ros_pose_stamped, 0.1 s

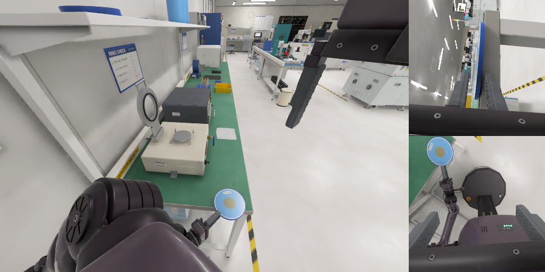R 303 58 582, 0 0 -100, 0 -100 0, 110. L 334 254 7, 100 4 0, 0 0 -100, 22. Camera 107 68 676, 50 61 -61, 77 -64 0
right_pose: {position: {x: 0.3031, y: 0.0579, z: 0.5824}, orientation: {x: 1.000, y: 0.000, z: -0.001, w: 0.001}}
right_gripper: {position: 0.1100}
left_pose: {position: {x: 0.3342, y: 0.2540, z: 0.0067}, orientation: {x: -0.510, y: 0.490, z: -0.490, w: 0.509}}
left_gripper: {position: 0.0221}

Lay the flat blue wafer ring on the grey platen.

right_pose: {position: {x: 0.3030, y: 0.0579, z: 0.5824}, orientation: {x: 1.000, y: 0.000, z: -0.002, w: 0.001}}
left_pose: {position: {x: 0.3385, y: 0.2550, z: 0.0057}, orientation: {x: -0.510, y: 0.491, z: -0.489, w: 0.509}}
